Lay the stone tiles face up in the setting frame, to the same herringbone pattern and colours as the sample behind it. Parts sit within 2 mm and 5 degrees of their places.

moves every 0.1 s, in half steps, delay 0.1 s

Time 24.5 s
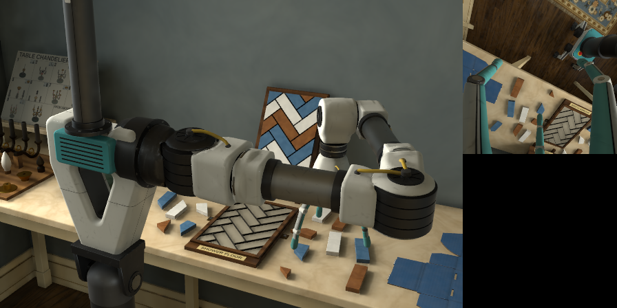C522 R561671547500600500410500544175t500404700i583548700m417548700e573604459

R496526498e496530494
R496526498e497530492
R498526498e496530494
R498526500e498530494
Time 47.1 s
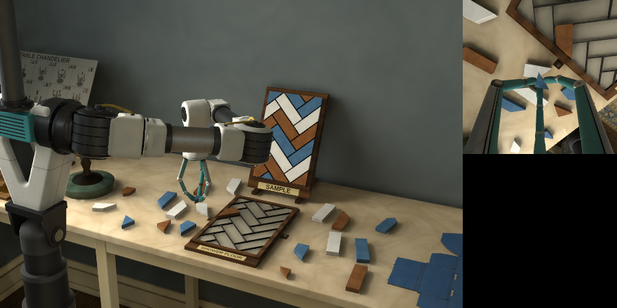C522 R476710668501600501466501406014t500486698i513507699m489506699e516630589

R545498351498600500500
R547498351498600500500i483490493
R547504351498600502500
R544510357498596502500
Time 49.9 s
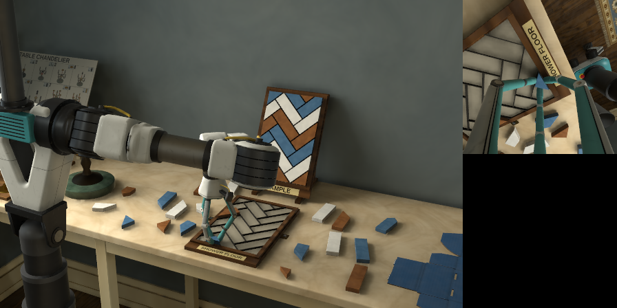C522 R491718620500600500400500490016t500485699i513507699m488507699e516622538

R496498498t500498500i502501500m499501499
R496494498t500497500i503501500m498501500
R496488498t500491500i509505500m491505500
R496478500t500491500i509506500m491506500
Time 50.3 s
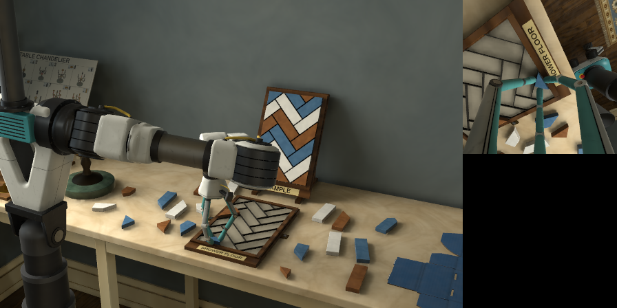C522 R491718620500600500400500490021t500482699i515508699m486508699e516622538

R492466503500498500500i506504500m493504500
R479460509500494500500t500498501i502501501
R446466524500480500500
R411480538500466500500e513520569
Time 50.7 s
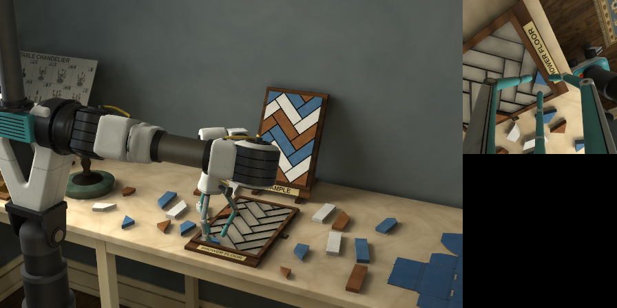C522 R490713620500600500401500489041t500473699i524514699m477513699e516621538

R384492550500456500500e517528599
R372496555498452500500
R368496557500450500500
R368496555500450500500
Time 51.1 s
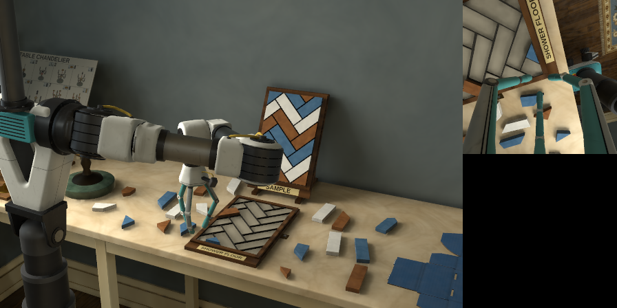C522 R474711628500600500405500468041t500473700i524513700m477513699e519626553

R368498555500450500500
R368498555500450500500e477536651
R368498557500448500500e465532654
R368500557500448500500e453530653
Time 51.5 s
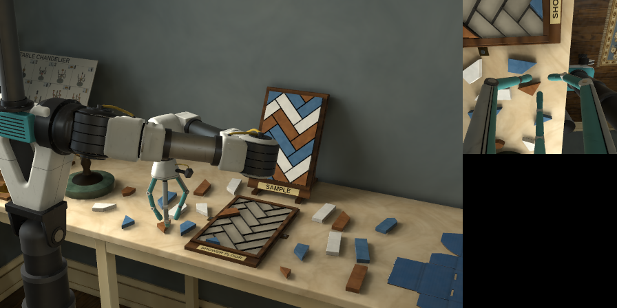C522 R452711638501600500418500442041t500473700i524513700m477513699e517633579

R368514555500450500500e441534646
R372530553500452502500e432536633
R395536545500460502500e441534600
R424534531500470502500
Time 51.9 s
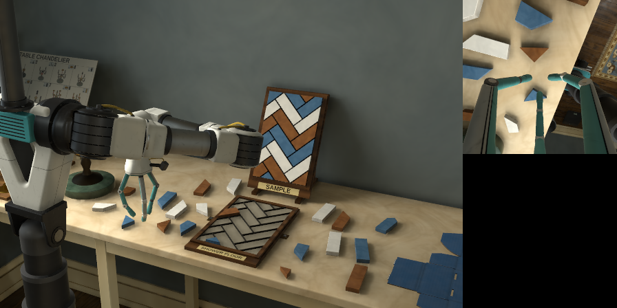C522 R431713647501600499439500421041t500473700i524513700m477513699e508639606

R457522517502484500500
hold
R492502499
hold
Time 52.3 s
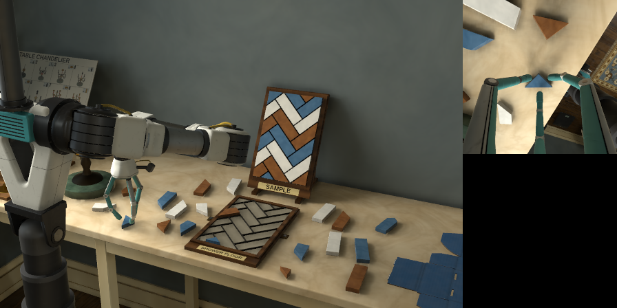C522 R421718652501600499449500414041t500473700i524513700m477513699e501642615

hold
hold
R498510502t500506500i495497500m504498501
R500522504t500512500i490495500m509495501
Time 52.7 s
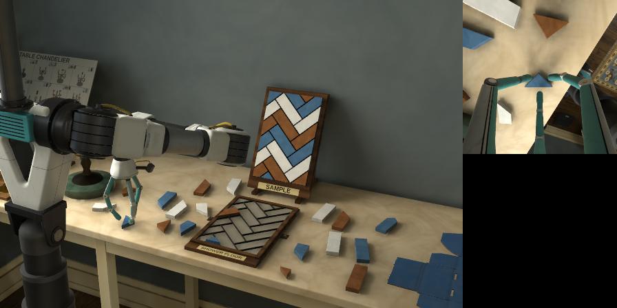C522 R421718652500600500450500414040t500474700i524513700m477513699e501643615

R500522504t500513500i489494500m510494500
R498512502t500501499i498499499m502499499
Rt500504497i493496496m509495495
Rt500506496i490495495m512493494
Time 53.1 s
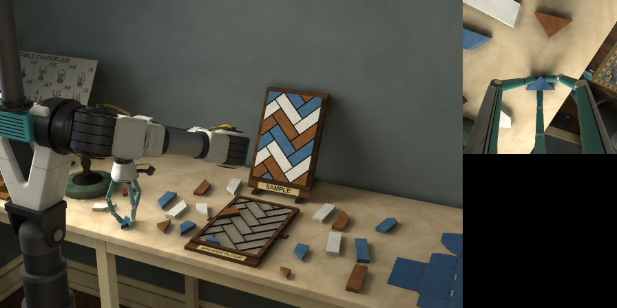C522 R421721652500600500450500414027t500482700i517509700m482511700e501644615

Rt500508498i489495497m512493496
Rt500507498i490496497
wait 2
Ri489496497
hold
R498492500
R498482500500498500500
R504460502500494500500
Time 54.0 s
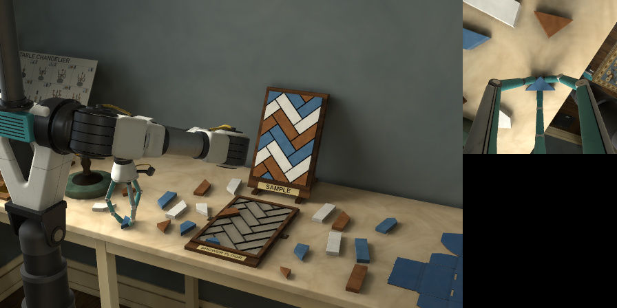C522 R421721652500600500449500414025t500483698i516509699m482510699e501644615

R518444507500486500500
R555442522500466500500
R594450537500442500500
R623468551500424500500
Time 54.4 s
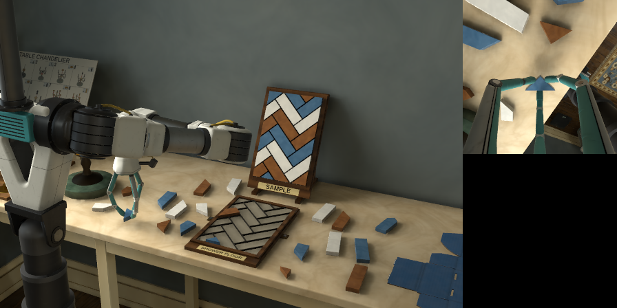C522 R425714654500600500457500410025t500483698i516509699m482510699e503640614

R636482556500414500500i488496496m513492495
R638492556500412500500t500508498i487495496m515491495
R640496558500410500500t500510497i485494495m517491494
R640498558502410500500i484494495m518491494
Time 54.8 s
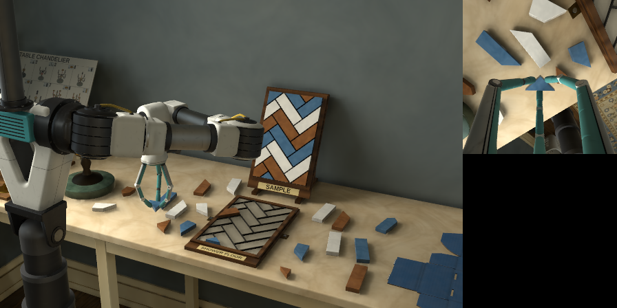C522 R446710662500600499501499400025t500483698i516509699m482510699e511632603

R640498558502408500500
R640498558502408498500
R640496556502408498500
R640498556502410498500e505486492
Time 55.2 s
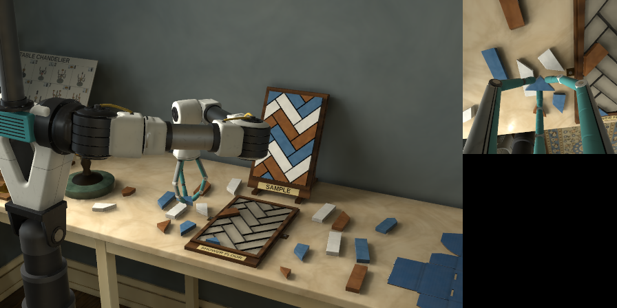C522 R470710672499600500550500413024t500483698i515509699m482510699e514629596

R640498556502410498500e502486502
R640504558502410498500
R634510556502412498500
R609516544500428498500
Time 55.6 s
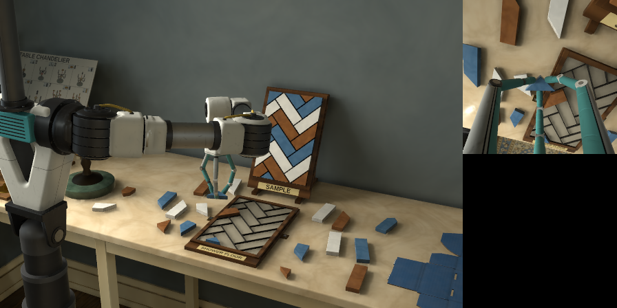C522 R494711682500600500586500449024t500483698i515509699m482510699e514627596

R580514532500446498500
R543508517500468498500
Rt500507498i487495496m516492495
Rt500505499i490497497m514494496
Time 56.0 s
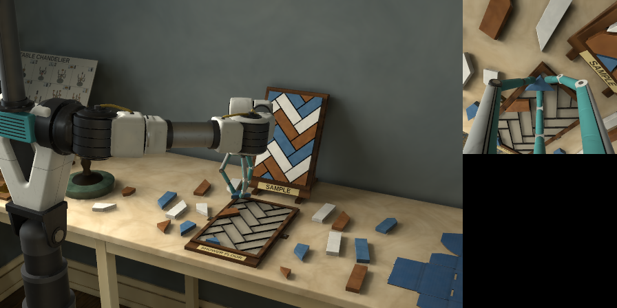C522 R510713688500600500598500482024t500483698i515509699m482510699e513627600

hold
hold
R498504502500498500500
R498512502500496500500
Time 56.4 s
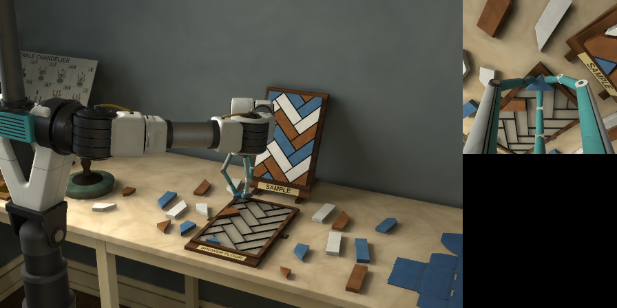C522 R511713688500600500599500484025t500483699i516510699m482510699e513628600

R498516502
R496516502
R496514500
R496512500
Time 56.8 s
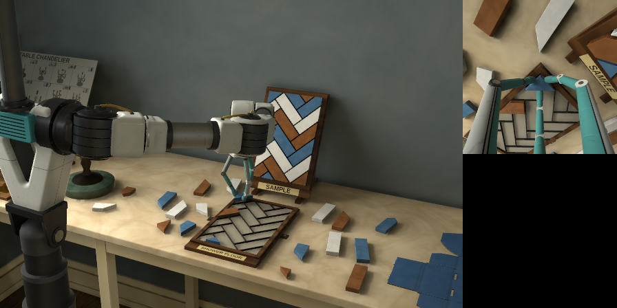C522 R511716689500600500599500486025t500483699i516510699m482510699e512629601

R498508500
hold
Ri489496496m515493495
Rt499508498i487495496m516492495
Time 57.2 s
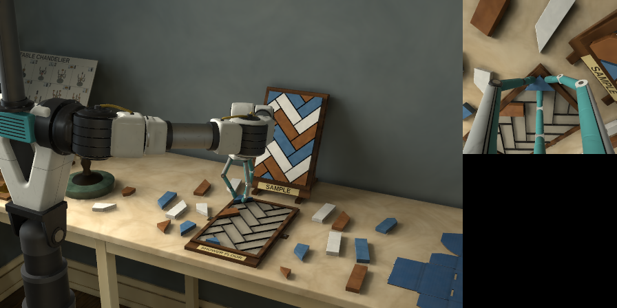C522 R511718689500600500599500486025t500483699i516510699m482510699e512629601

Rt499509497i485494495m517492494
Rt499510497m518492494
Rt500505499i492497498m509496498
Rt500499500i500500501m500500501
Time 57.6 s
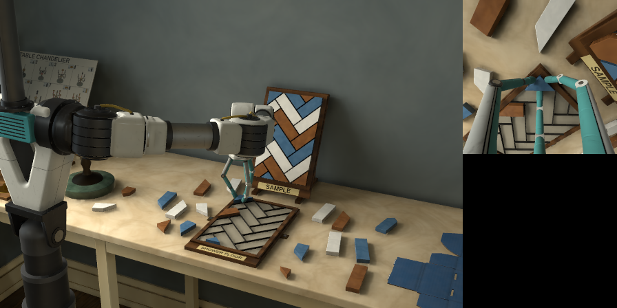C522 R511718689500600500599500486024t500483698i515509698m482510699e512629601

R496500498t500499500i501500500m499500500
Rt500498500i501501500m499501500
R498500498t500498500i502501500m498501500
R498498498t500497500i503502500m497502500
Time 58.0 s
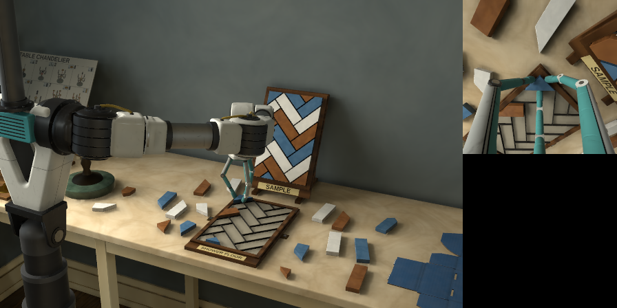C522 R511718689500600500599500486027t500481699i517510699m481511699e512629601

R498494498t500489500i509505500m491505500
R498484498t500484500i515509500m486509500
R494472498500498500500t500487501i514508501
R488458495500494500500t500496501i505503501m497502501
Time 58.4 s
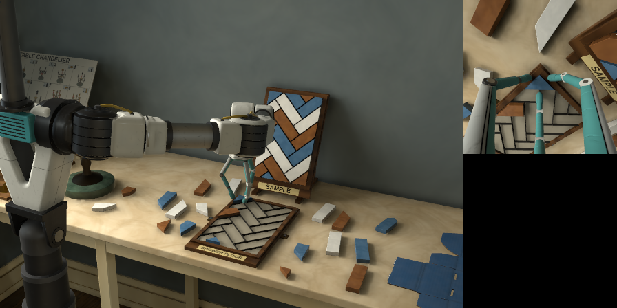C522 R511718689500600500599500486043t500473699i523513699m474514699e512629601

R467460490500480500500i499499500m502499500
R437472479500460500500i497498500m503498500
R410486471500444500500
R394496466500434500500
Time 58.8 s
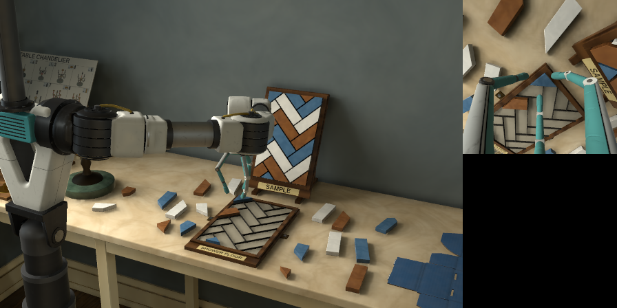C522 R507712687500600500600500496058t500465700i531518699m469518699e513627599

R386508464500428500500
R384526464500426500500
R398534467500434502500
R420534474500450502500
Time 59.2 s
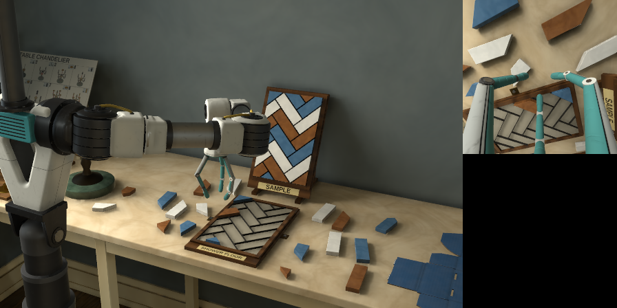C522 R489713682501600500594499535057t500465700i530517699m470517699e514628597

R447524482500468502500
hold
R486504495500492500500
hold
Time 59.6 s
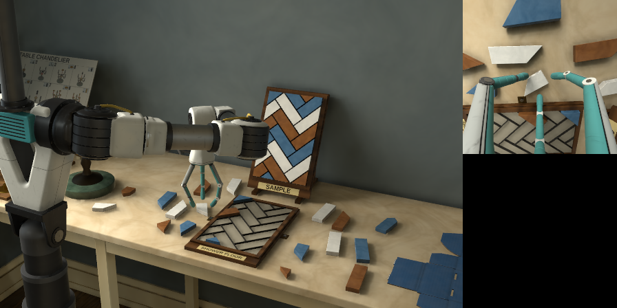C522 R478718679500600500583500556057t500465700i530517699m470517699e513630598

hold
hold
R498510500t500503500i498499500m502499500
R496520500t500509500i493496500m507496500
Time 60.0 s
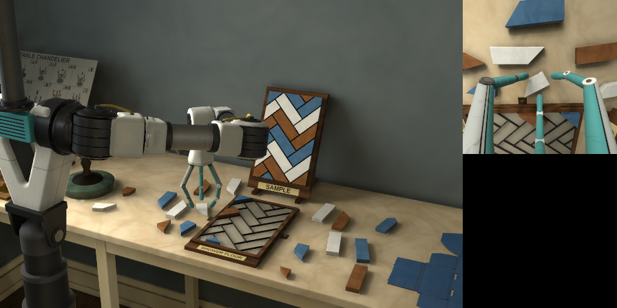C522 R478718679500600501582500557056t500465700i530517699m470517699e513630598

R496520500t500513500i490494500m510494500
Rt500513500i490494500m510494500
Rt500501500i490494500m499500500
Rt500504498i497499499m505496498
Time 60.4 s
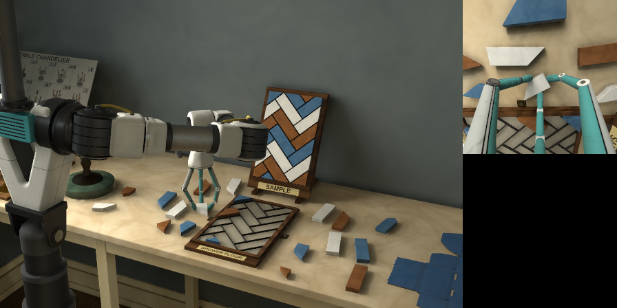C522 R478721679500600500582500557037t500476701i520511700m476514700e513631599

Rt500510496i492496496m513491495
Rt500512496i493496496m515491495
Rt500510497m514491496
Ri492496498m513489497
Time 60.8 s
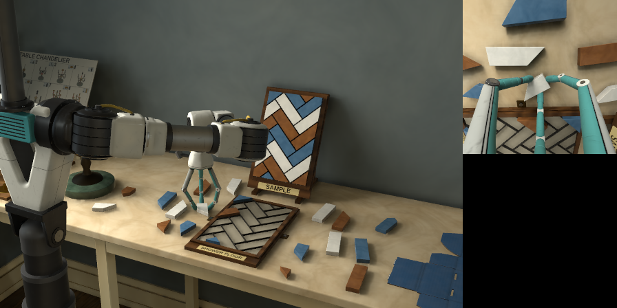C522 R478721679500600500582500557034t500477699i518511698m477515699e513632599

Rt500509498m512488496
hold
hold
hold
R498492500
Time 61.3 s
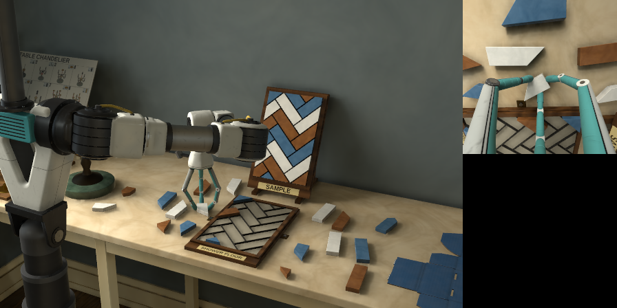C522 R478721679500600500582500557034t500477699i518510699m477515699e513631599

R498482498500502500500
R498460494500506500500e507478490
R503442484500514500500
R513440457500540500500
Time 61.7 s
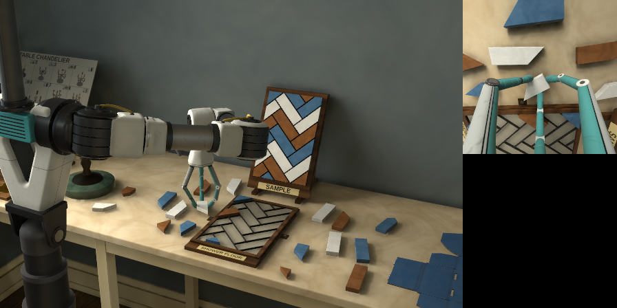C522 R478718678500600501583500555034t500477699i518510699m477514699e513630598

R525450428498566500500t500511497i490496497m514487495
R533468406498586500500t500512496i489495496m516486494
R538482396498594500500t500514496i487494495m517485493
R538494394500596500500i488494496
